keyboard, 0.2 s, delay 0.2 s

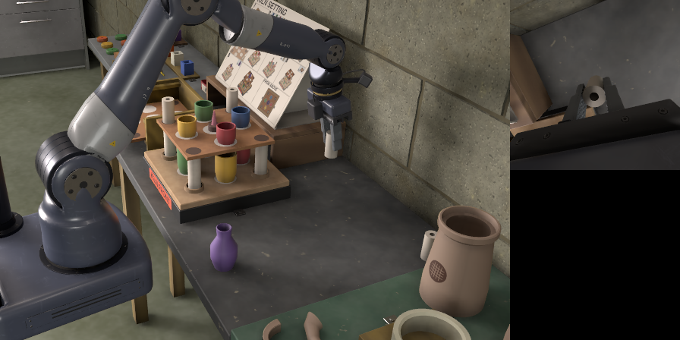R 193 605 1215, 18 98 8, 41 0 -91, 28. Base. Camera 760, 1 49 87, 100 -3 0

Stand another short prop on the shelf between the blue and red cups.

> a40 r18 w8 x4
